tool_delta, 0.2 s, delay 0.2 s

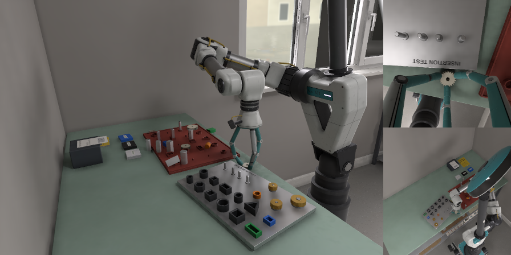R 178 445 813, 0 100 0, -11 0 99, 28, tips 0 -20 199, 19 12 200, -15 9 199. Base. Camera 1301, -2 34 94, 100 5 0

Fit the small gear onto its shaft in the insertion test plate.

R515477455500500471485t500505499i492495498m506496498 B500500500
